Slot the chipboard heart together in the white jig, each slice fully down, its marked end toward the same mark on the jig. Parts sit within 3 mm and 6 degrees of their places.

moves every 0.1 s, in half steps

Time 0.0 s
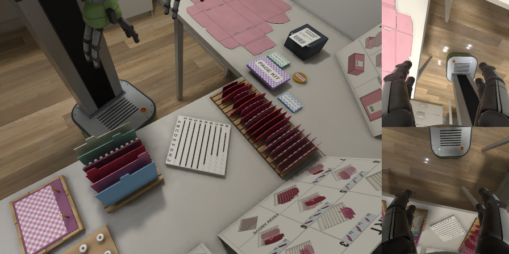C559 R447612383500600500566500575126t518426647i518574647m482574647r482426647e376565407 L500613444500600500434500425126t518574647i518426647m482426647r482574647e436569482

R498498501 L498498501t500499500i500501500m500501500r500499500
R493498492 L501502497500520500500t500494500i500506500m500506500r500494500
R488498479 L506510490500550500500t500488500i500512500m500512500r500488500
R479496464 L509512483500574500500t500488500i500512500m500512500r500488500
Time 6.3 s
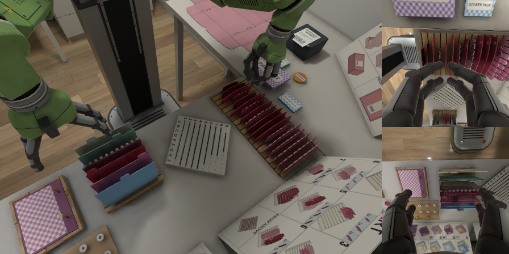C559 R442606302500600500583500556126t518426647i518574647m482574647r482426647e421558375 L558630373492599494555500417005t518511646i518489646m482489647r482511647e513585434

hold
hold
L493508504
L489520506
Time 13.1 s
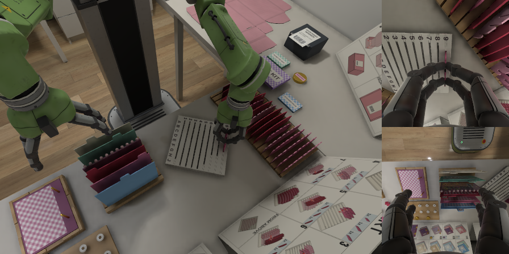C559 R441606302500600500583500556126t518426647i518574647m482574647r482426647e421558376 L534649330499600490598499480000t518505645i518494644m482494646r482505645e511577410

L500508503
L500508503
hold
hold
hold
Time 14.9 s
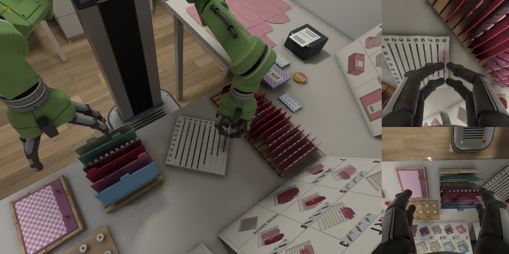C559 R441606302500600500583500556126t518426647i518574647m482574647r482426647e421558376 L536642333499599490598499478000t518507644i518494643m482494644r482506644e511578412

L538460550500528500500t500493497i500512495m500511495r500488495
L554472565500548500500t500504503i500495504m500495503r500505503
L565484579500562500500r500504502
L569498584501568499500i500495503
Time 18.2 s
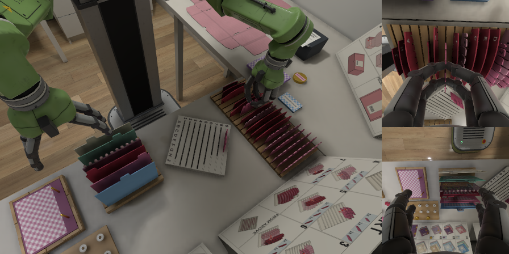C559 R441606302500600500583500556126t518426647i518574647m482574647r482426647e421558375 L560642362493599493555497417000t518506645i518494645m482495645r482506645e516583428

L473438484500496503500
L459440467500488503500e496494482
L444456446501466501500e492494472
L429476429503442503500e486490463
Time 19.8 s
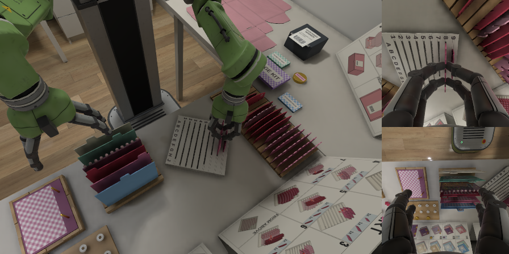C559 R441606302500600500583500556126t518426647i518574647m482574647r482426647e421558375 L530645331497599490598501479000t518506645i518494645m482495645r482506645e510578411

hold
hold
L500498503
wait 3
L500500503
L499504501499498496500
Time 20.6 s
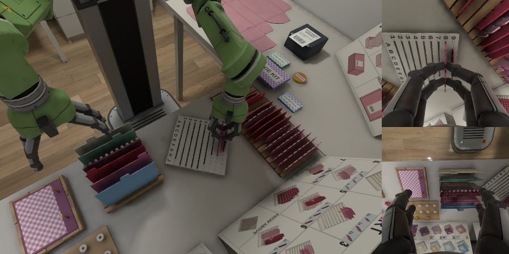C559 R441606302500600500583500556126t518426647i518574647m482574647r482426647e421558375 L530645331497599490598501479000t518506645i518494645m482495645r482506645e510578411

L499508501
L499508504
L500506503
L500506503t500470479i500542465m500540468
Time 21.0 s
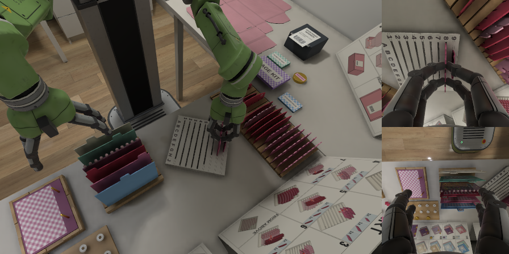C559 R441606302500600500583500556126t518426647i518574647m482574647r482426647e421558375 L530647331499599490598499479000t518506645i518494645m482495645r482506645e509579412

L501506501
L500508503
L499508501
L499508501
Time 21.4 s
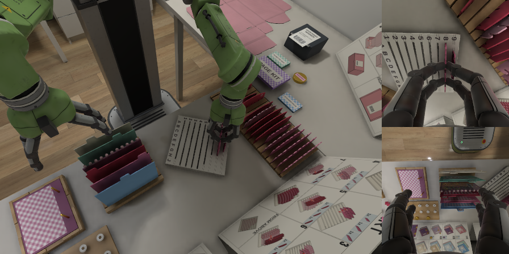C559 R441606302500600500583500556126t518426647i518574647m482574647r482426647e421558375 L530649331499599490598499480000t518506645i518494645m482495645r482506645e509579412

L499506501
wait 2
L500500503t500476485i500534476m500533477r500467478
L500498503t500491496i500513494m500512494r500488494
Lt500501500i500500501m500500501r500500501
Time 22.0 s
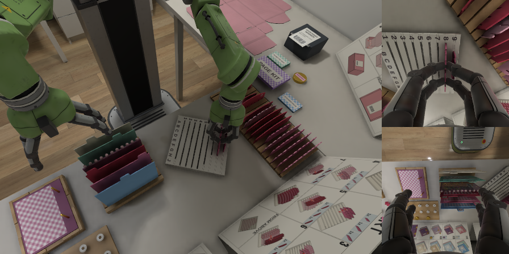C559 R441606302500600500583500556126t518426647i518574647m482574647r482426647e421558375 L530650331499599490598499479000t518506646i518494645m482494645r482506645e509579411

L500496503t500501500i500499500m500499500r500501500
Lt500502500i500499500m500499500r500501500
L500496503t500501499i500498499m500498499r500501499
L500492503t500504499i500496499m500495499r500504499
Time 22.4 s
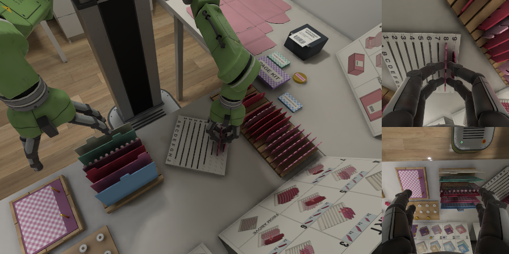C559 R441606302500600500583500556126t518426647i518574647m482574647r482426647e421558375 L530649331499599490598499480001t518509646i518492646m482492646r482509646e509579412

L500488503t500505500i500494500m500493500r500506500
L501484501i500495501m500495501r500505501
L501480501t500499501i500500501m500500501r500500501
L507472507t500494498i500509497m500510496r500491497
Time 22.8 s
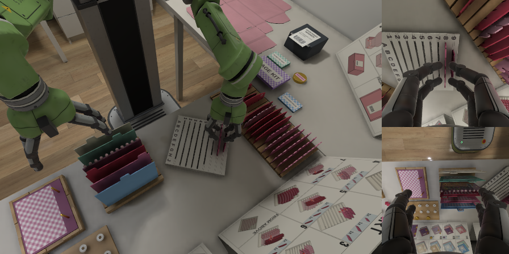C559 R441606302500600500583500556126t518426647i518574647m482574647r482426647e421558375 L530646331499599490598499480010t518513646i518487646m482486646r482514646e509579412

L516466513500502500500t500499501i500500501m500501501r500499501
L531464523500512500500t500495498i500506497m500508497r500493497
L548468531500522500500t500486494i500518491m500519491r500481491
L562476540500534500500t500497499i500504499m500504499r500496499
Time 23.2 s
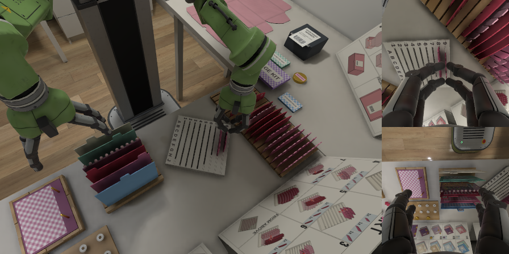C559 R441606302500600500583500556126t518426647i518574647m482574647r482426647e421558375 L536639335498599489596498471000t518507644i518494643m482494644r482506644e511579415

L575484547500544500500t500493497i500511496m500512495r500488495
L583492555500554500500t500505502i500494503m500494502r500505502
L588498557501560499500m500494502r500505502
L585504554501556499500
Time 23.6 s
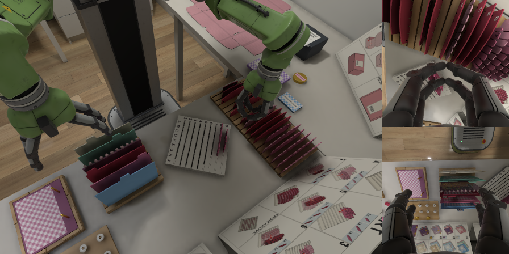C559 R441606302500600500583500556126t518426647i518574647m482574647r482426647e421558375 L553637346494599491578498437001t518509646i518492645m482492645r482508645e517579418

L576510548500548500500
L562516543500536500500
L548522534501524499500m500501500
L534524523501514499500m500501500
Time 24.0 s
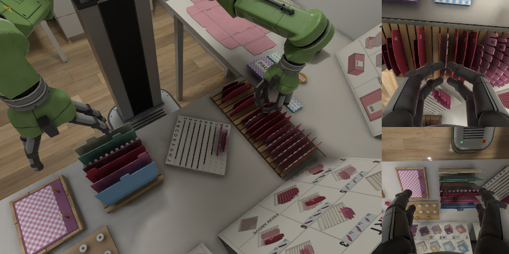C559 R441606302500600500583500556126t518426647i518574647m482574647r482426647e421558375 L568641355491599493557499418006t518511646i518489646m482489646r482511646e524579420

L521524516
L510514507
L501506504
L497502503
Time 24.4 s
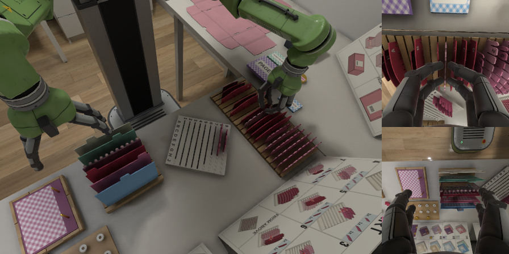C559 R441606302500600500583500556126t518426647i518574647m482574647r482426647e421558375 L571644357491599494555499417006t518511646i518489646m482489646r482511646e526578420

L497502503
L499500501
hold
hold
L500506500
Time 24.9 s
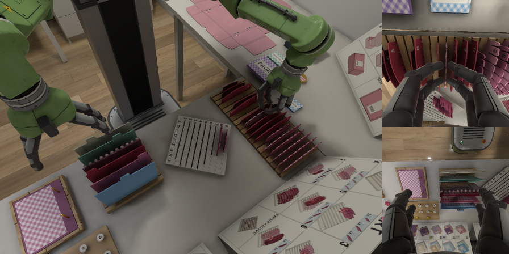C559 R441606302500600500583500556126t518426647i518574647m482574647r482426647e421558375 L571645357492599494555499417006t518511646i518489646m482489646r482511646e525578420

L499512499
L497512500
L497510500499502499500
L497510500
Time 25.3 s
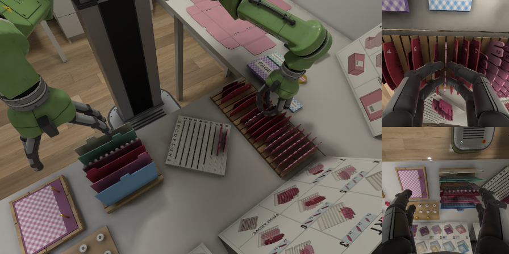C559 R441606302500600500583500556126t518426647i518574647m482574647r482426647e421558375 L570648356492599493555499416006t518511646i518489646m482489646r482511646e525579419

L497510503
L499508501
L497508503t500498500i500501500m500502500r500498500
Lt500496501i500503501m500504501r500497501
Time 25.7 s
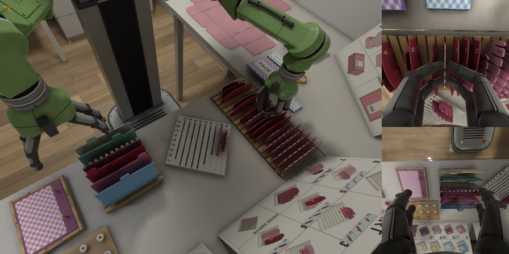C559 R441606302500600500583500556126t518426647i518574647m482574647r482426647e421558375 L570649356492599493555498416004t518511646i518490646m482490646r482510646e525578419

Lt500496500m500504500r500497501
Lt500495500i500503501m500504500r500501500
Lt500494497i500508496m500510495r500491496
Lt500481489i500526484m500527483r500474484
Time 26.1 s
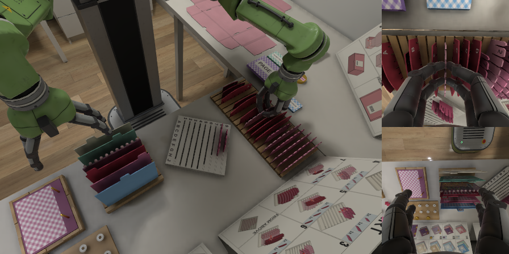C559 R441606302500600500583500556126t518426647i518574647m482574647r482426647e421558375 L570649356492599493555498416000t518507647i518493646m482494646r482508646e525579419

Lt500471479i500539469m500540468r500460469
Lt500469477i500541466m500542465r500457465
L497500503t500470478r500458467
L497488503t500470479
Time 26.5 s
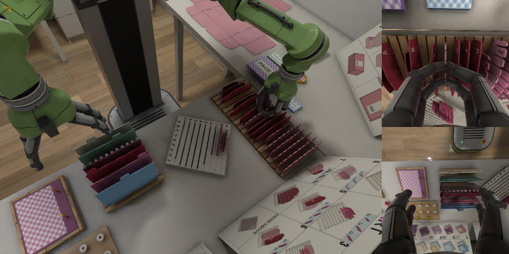C559 R441606302500600500583500556126t518426647i518574647m482574647r482426647e421558375 L570649356492599493555499416000t518505645i518494645m482495645r482506645e525579419

L497470503
L494452500
L487440496
L470434487501498501500
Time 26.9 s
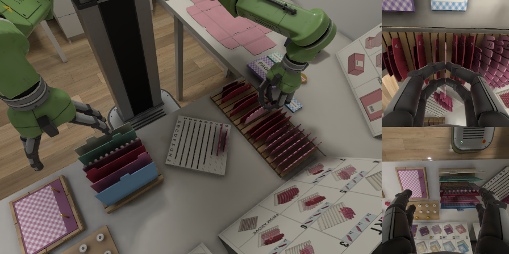C559 R441606302500600500583500556126t518426647i518574647m482574647r482426647e421558375 L568639356492599493555498416000t518505645i518494645m482495645r482506645e524579420

L451436481501494501500
L421454477501482501500
L394476473501470501500
L380488473501462501500
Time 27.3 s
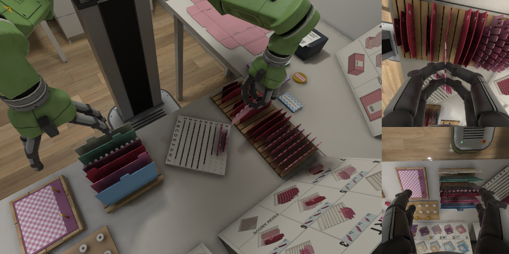C559 R441606302500600500583500556126t518426647i518574647m482574647r482426647e421558375 L550630350494600492568499426000t518505645i518494645m482495645r482506645e517579421

L377492473500454503500
L377496473500450503500
L378500471500448503500
L380504473500450503500
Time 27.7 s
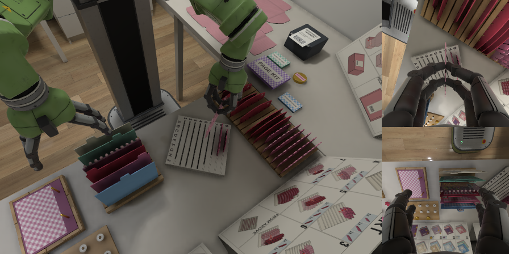C559 R441606302500600500583500556126t518426647i518574647m482574647r482426647e421558375 L524630344497600491590499456000t518505645i518494645m482495645r482506645e507581423

L381506474500456503500
L387510474500466503500
L400518479500474503500
L434538487
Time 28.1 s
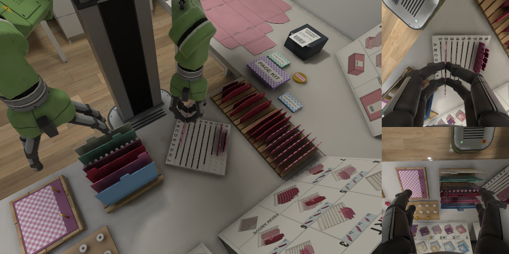C559 R441606302500600500583500556126t518426647i518574647m482574647r482426647e421558375 L501633338498600490598500479000t518505645i518494645m482495645r482506645e499580421

L469554494499496501500
L490552499
L500542503
L503524503
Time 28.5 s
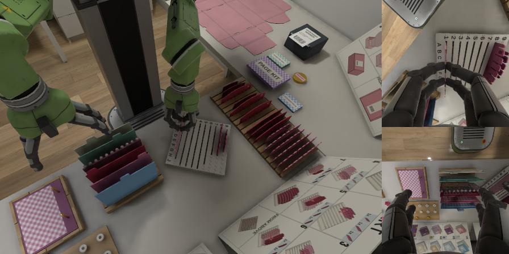C559 R441606302500600500583500556126t518426647i518574647m482574647r482426647e421558375 L499644337498600490598500479000t518505645i518494645m482495645r482506645e498581421

L501508504
L500502503
hold
hold
hold
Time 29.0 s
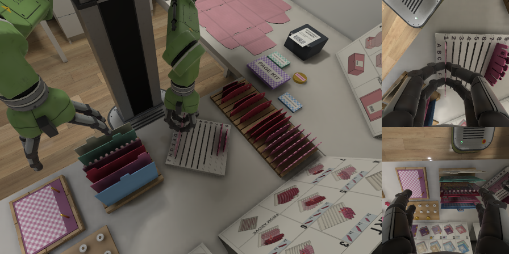C559 R441606302500600500583500556126t518426647i518574647m482574647r482426647e421558375 L499645337498599490598500479000t518505645i518494645m482495645r482506645e498582421

hold
hold
L503498503
hold
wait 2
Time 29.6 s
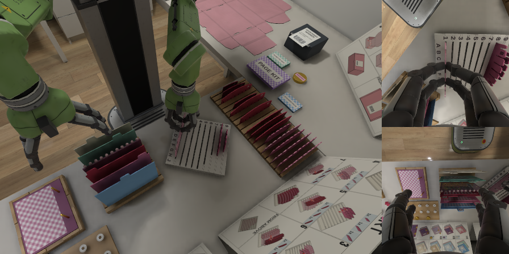C559 R441606302500600500583500556126t518426647i518574647m482574647r482426647e421558375 L499645337498599490598500479000t518505645i518494645m482495645r482506645e498582421

L500502503
L500506503499502499500
L501506504
L500506503
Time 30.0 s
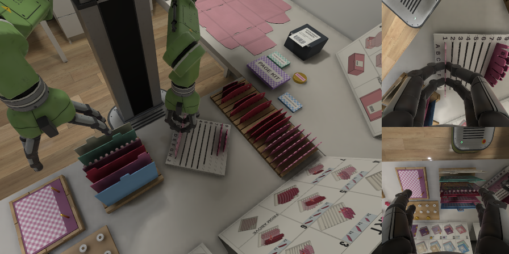C559 R441606302500600500583500556126t518426647i518574647m482574647r482426647e421558375 L499646338498599489598499478000t518505645i518494645m482495645r482506645e498582422

L500506503
L500506503
L500508503
L500508503
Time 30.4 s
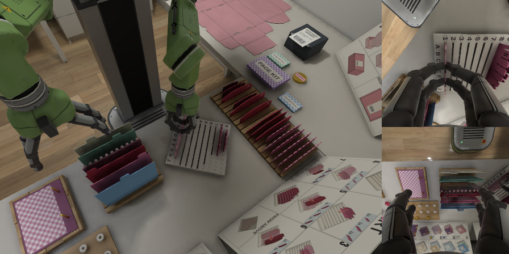C559 R441606302500600500583500556126t518426647i518574647m482574647r482426647e421558375 L499648337498599489598499478000t518505645i518494645m482495645r482506645e498582421

L501510504
L501512504t500471480i500541466m500541467r500459468
L501508504
hold
